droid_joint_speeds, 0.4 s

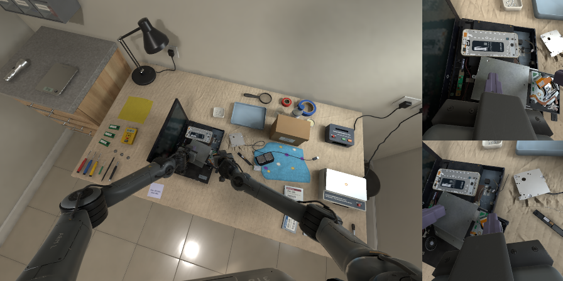R joints 12 19 -59 79 15 -47 51, 479 -90 71, 59 4 -80, -1 -100 -6, 0. L joints 42 21 -95 64 -4 -24 73, 530 52 58, 53 -32 -78, -52 -86 0, 0. Torso joints 619. Base. Camera 216 -7 967, 36 -5 -93, -13 -99 0

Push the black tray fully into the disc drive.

[-0.27, 0.09, -0.02, 0.23, 0.48, -0.07, 0.25, 1.00, 0.00, 0.00, 0.00, 0.01, 0.00, 0.00, 0.00, 1.00, -0.002, 0.000, 0.000, 0.000]
